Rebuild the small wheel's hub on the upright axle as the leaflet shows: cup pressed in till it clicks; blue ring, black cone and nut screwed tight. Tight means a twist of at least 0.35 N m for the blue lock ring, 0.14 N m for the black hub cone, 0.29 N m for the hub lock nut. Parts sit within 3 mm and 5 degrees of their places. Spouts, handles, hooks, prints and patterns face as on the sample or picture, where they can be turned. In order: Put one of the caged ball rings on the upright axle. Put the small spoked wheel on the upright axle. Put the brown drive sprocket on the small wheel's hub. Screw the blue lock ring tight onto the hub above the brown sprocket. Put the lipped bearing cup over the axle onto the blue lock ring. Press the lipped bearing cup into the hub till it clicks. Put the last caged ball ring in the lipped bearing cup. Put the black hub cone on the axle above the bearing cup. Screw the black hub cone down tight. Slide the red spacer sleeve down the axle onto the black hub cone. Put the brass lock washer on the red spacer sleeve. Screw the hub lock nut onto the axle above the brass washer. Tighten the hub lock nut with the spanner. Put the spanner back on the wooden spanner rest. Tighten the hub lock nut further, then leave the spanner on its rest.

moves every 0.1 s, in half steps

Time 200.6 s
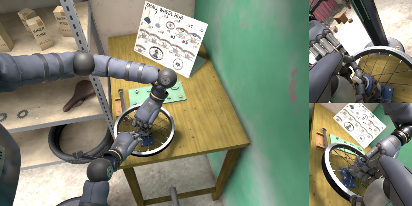C551 R465695360512594532535466587040t515520624i521575625m504574626r488575622l473577609e442672245 L478697387488599507563502577004t517467607i521441608m506455563r490457556l478458551e427640415

L500500500t503490495i500513493
L500498500500496500500t501497499i499504499
L500494500500488500500t500501500i499499500
L500492502500474500500t500503500i500497499
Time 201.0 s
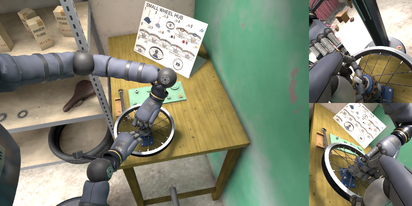C551 R465696360512594532535466587040t515520624i521575625m504574626r488575622l473577609e442672245 L478696387488599506560502580005t517468607i521440609m506455563r490457556l478458551e427640415

L500494502500442500500t500504500i501496500
L500498502500412500500t500505500i500494500m500500501r500501501l500500501e432506542
L499500502500398500500t500502500i498496500m500501505r500502504l500502504
L499500502500396500500i497498500m500502507r500501503l500501503
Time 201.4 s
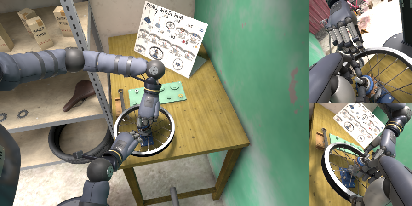C551 R465695360512594532535466587040t515520624i521575625m504574626r488575622l473577609e442672245 L478696387486599499506502600013t517473607i521435608m506456565r490458557l478459552e414641423

L500500502500396498500i497499500m500501507r500501506l501502505
L500498502500398498500m500500506l500500503
L500498502498404499500l500500503e418474535
L500500500498412499500r500500502l500500502
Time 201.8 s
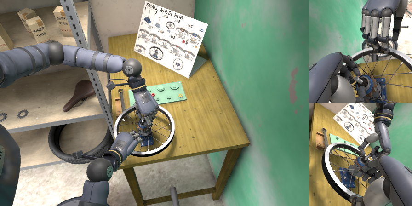C551 R465696360512594532535466587040t515520624i521575625m504574626r488575622l473577609e442672245 L478696387490599490435502576012t517472607i518434608m506457573r490459563l478460557e394638432

L498500500500416500500r500500502e444486515
L498500499500418500500m500500501e446520496
L499500496500418498500r500500502l501500501e448560471
L500500498500414500500r500501501e452590445
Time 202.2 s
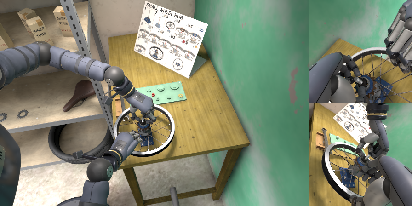C551 R465696360512594532535466587040t515520624i521575625m504574626r488575622l473577609e442672245 L478696387499599486403502524012t517472607i518434608m506457574r490459565l478460559e382642431

L499500502500406500500
L499500502500400500500l500501501e487596419
L498500500500398500500t501500500
L498502500500396502500
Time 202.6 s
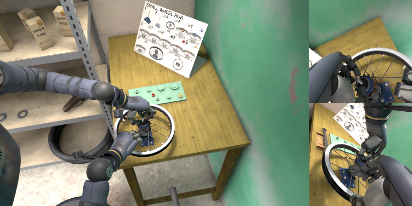C551 R465696360512594532535466587040t515520624i521575625m504574626r488575622l473577609e442672245 L478696387509599487412502453012t517472607i518434608m506457574r490460566l479461560e379663414

L498502499501394504500
L499502496501394504500
L499504494500396502500e579540396
L499506494500408502500
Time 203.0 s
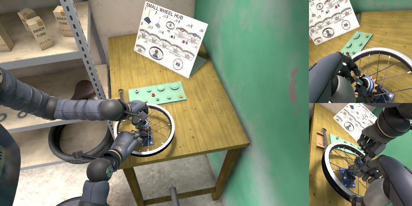C551 R465695360512594532535466587040t515520624i521575625m504574626r488575622l473577609e442672245 L478696388516599497472501404012t518472607i518434608m506457574r490460566l478461560e391676390

L501506496501422504500e561520400
L499506494501450504500e540514415
hold
hold
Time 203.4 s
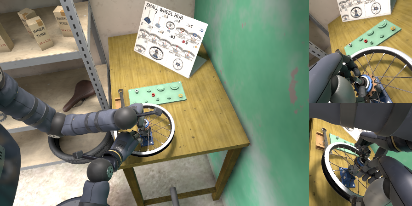C551 R465695360512594532535466587040t515520624i521575625m504574626r488575622l473577609e442672245 L478697387514599503510502401012t518472607i518434608m506457574r490460566l478461560e400679375

hold
Lt500497500i500503500
Lt500495500i500506500
L501500498500502500500
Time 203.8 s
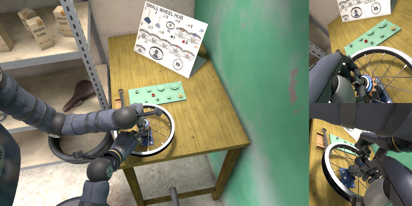C551 R465696360512594532535466587040t515520624i521575625m504574626r488575622l473577609e442672245 L478697387514599503510502400008t518470607i518436609m506457574r490460566l478461560e400679375

L500500500500506500500t500499500i501506500
L500500502500514500500t500503499i501506499
L500500502500530500500t500500499i500503498l500500499
L500500502500564500500t501492496i501507495m500500497r500499498l501499498
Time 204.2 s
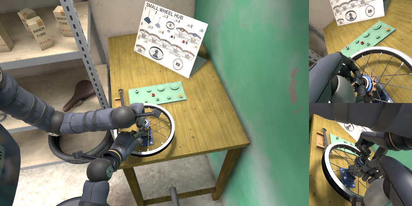C551 R465696360512594532535466587040t515520624i521575625m504574626r488575622l473577609e442672245 L478697388514599502497502400007t518471606i518441608m506457574r490460566l478461560e397679378

L500500500500596500500t501486494i502512492r500500497l501500497e425482591
L500500502500612500500t501486493i503513492m500500497r500500497l501500497
L502500501500616500500t501485492i503516491m500500497r500500497l501500497
L502500501500616498500t501485492m500500497r500500497e443426626
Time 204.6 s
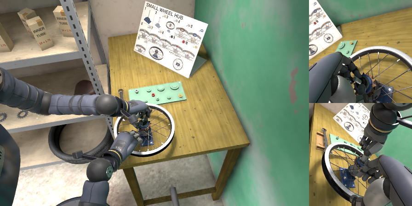C551 R465695360512594532535466587040t515520624i521575625m504574626r488575622l473577609e442672245 L478697387510599492427502432004t518468606i518441608m506457571r490460562l479461556e381672400

L502500500498614499500m500500497r500500497l500500498
L502502500498606500500m500500497r500500497l500500498
L501502498500600500500
L501500498500594498500m500500497r500499498l500499498
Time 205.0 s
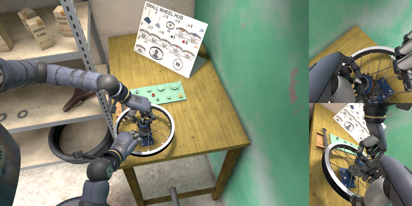C551 R465696360512594532535466587040t515520624i521575625m504574626r488575622l473577609e442672245 L478697387501599486400502507004t516467606i520441608m506457567r491460559l479461554e379652424

L501500498498590499500e544430549
L502500500498588500500e560440536
L502500500500588500500t503486492m500499498r499499499l500499499
L500500498500590498500
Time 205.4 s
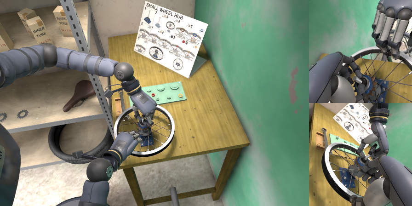C551 R465696360512594532535466587040t515520624i521575625m504574626r488575622l473577609e442672245 L478697387492599489427502568004t517467607i520441608m506456564r490459557l479459552e391642430

L500502498500598498500
L500502498500608500500t503486492m500499499r500499499l500499499
L499502496500614500500e609498458
L499502496500614500500
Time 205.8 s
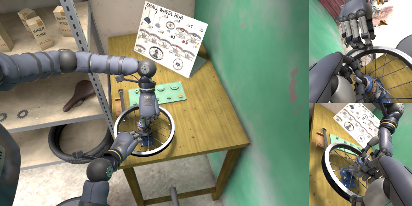C551 R465695360512594532535466587040t515520624i521575625m504574626r488575622l473577609e442672245 L478697387486599497498503600004t517467607i520441609m506455563r490458556l478458551e411644423

L498500499502606500500e592484456
L498500499502594500500
L498500500500566500500e548482477
L498500500500530500500
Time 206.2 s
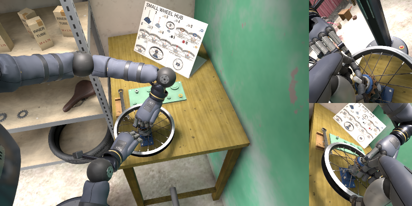C551 R465696360512594532535466587040t515520624i521575625m504574626r488575622l473577609e442672245 L478697387488599506561503579005t518467607i520441609m506455563r490458556l478458551e427640415

hold
hold
hold
L500500500500498500500t501492496i500509496
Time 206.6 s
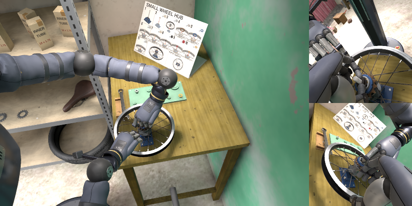C551 R465695360512594532535466587040t515520624i521575625m504574626r488575622l473577609e442672245 L478697387488599507564502577004t517467607i520441609m506455563r490458556l478458551e428640415

L500498500500496500500t501500500i500501500
L500494500500486500500t500502500i500499500
L500492500500472500500t500503500i500497500
L500494502500442498500t500505501i500496499
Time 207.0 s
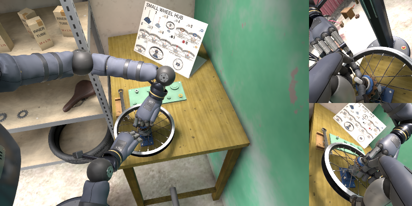C551 R465696360512594532535466587040t515520624i521575625m504574626r488575622l473577609e442672245 L478696386487599505550502587008t517470607i520439609m506455563r490458556l478458551e426640416

L500498502500412498500t500504500i500494500m500501503r500501502l500501501
L499500504500398500500t500501499i499496499m500501506r500503503l501503503e415504548
L499500504498396500500i498498499r500501506l500501504
L500500502498396499500m500500506r500501504l500501503
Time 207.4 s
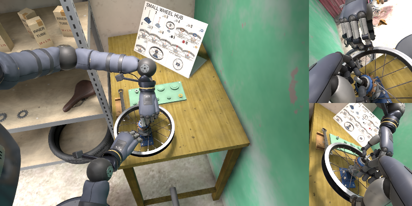C551 R465695360512594532535466587040t515520624i521575625m504574626r488575622l473577609e442672245 L478696387487599495477502597012t517472606i518434608m506456568r490460561l478460554e408641426

L500500500500398498500m500500505r500500503l500499504
L500498500500404500500m500501505r500500502l501501504
L500498502500412500500r500500502l501501504
L500500500500416498500r500500502
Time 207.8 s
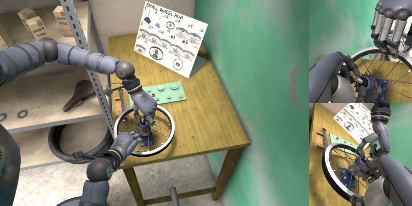C551 R465695360512594532535466587040t515520624i521575625m504574626r488575622l473577609e442672245 L478696387493599488419501559011t517472606i518434608m506457574r490460564l479461559e391637433

L498500499498418499500r500500502e446514498
L497500497498418499500r500500502e446562469
L498500499500412500500e452592443
L499500502500406502500
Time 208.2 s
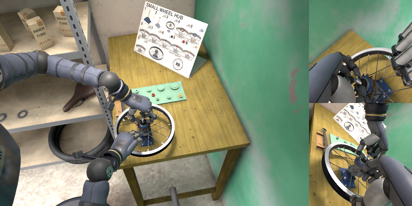C551 R465695360512594532535466587040t515520624i521575625m504574626r488575622l473577609e442672245 L478696387502599485400502499011t517472606i518434608m506457574r490460566l479461560e380647428

L499500502500402502500e489596418
L500500502502398500500
L498502500502394501500
L498502499500394502500e553576391
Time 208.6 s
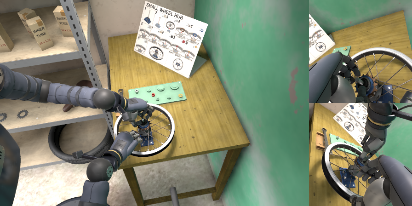C551 R465695360512594532535466587040t515520624i521575625m504574626r488575622l473577609e442672245 L478696388512599491430502429011t517472606i518434608m506457574r490460566l479461560e381667408

L497502497500396502500
L499504496501396504500
L499506494501406504500
L501508494500422502500e561520402
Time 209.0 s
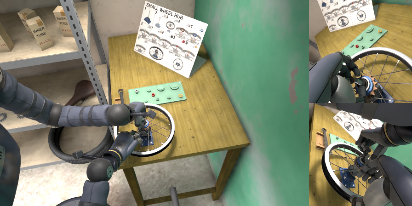C551 R465696360512594532535466587040t515520624i521575625m504574626r488575622l473577609e442672245 L478696388515599501495502400011t517472606i518434608m506457574r490460566l479461560e395677385

L499506494500450502500e538512424
hold
hold
hold
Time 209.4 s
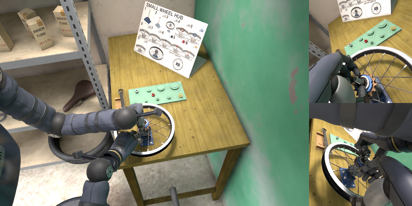C551 R465695360512594532535466587040t515520624i521575625m504574626r488575622l473577609e442672245 L478697387514599503510502401011t517472606i518434608m506457574r490460566l479461560e400679375

Lt500498500i500502500
Lt500495500i500505500
L501500498500502500500
L500500500500506500500i500505500
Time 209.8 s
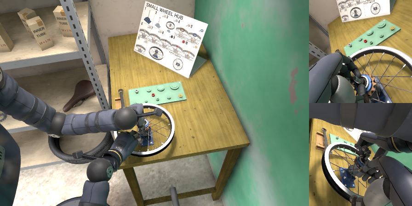C551 R465695360512594532535466587040t515520624i521575625m504574626r488575622l473577609e442672245 L478697387514599503509502400005t517468606i518438608m506457574r490460566l479461560e400679375

L499500502500514500500t500503500i501505500
L500500502500530500500i500505500
L500500502500564500500t501492496i502507495m500500499r500499499l500500499
L500502502500598500500t502482491i503515489m500500497r500500497l500500497
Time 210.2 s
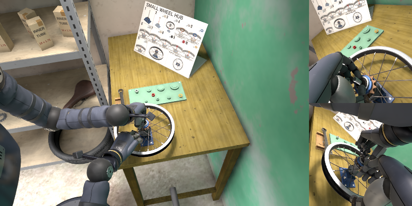C551 R465696360512594532535466587040t515520624i521575625m504574626r488575622l473577609e442672245 L478697387514599498472502404005t517469606i519441608m506457573r490460565l479461559e393679382

L500500502500612500500t503475486i505520484m500500497l501500497e420464615
L502500501500612500500t503477487i504521485m500500497r500500497
L502500501500600500500t504476486i504523484m500500497r500500497l501499497
L500500502500582498500t504476485m500500497r500500497
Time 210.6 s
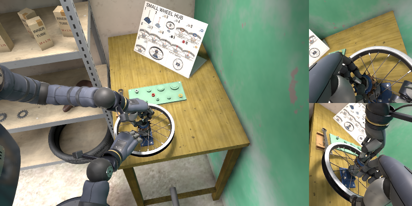C551 R465695360512594532535466587040t515520624i521575625m504574626r488575622l473577609e442672245 L478697387508599489412502452004t517468607i518441608m507457569r490460561l479460555e379669406

L500500502500546498500m500500497r500500497l500500498
Li506523482m500500497r500500497l500500498
L500500502500502500500
Lm500500497r500499498l500499498
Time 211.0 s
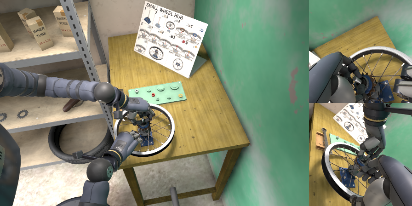C551 R465695360512594532535466587040t515520624i521575625m504574626r488575622l473577609e442672245 L478697387507599488406502465004t517467607i518441609m507457566r491460558l479460553e377664412

hold
hold
Lt504476484m500499499r499499499l500499499
L500502502500522500500
L502502501500560500500
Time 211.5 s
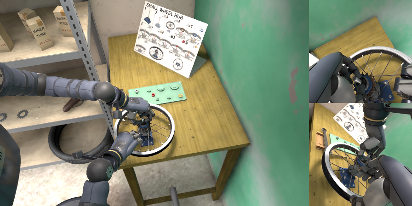C551 R465695360512594532535466587040t515520624i521575625m504574626r488575622l473577609e442672245 L478697387506599487404502471004t517467607i518440609m507456563r490459557l478459551e377662414

L502502501500584500500m500499499r500498499
L502502500500588500500
L502502500500588498500
L502502500498586499500
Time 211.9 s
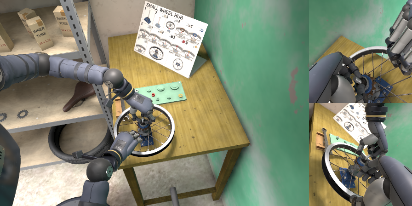C551 R465695360512594532535466587040t515520624i521575625m504574626r488575622l473577609e442672245 L478697387497599487406502534005t517467607i518440609m507455562r490457556l478459551e382647428

L502502500498582500500
L502500500500576500500
L502500500500562498500
L502500500498534499500
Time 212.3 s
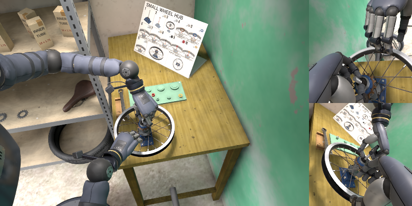C551 R465696360512594532535466587040t515520624i521575625m504574626r488575622l473577609e442672245 L478697387490599490438502578005t517467607i518440609m507455562r490457556l478459551e393646427

hold
hold
L500500500500540500500
L501502498502578500500
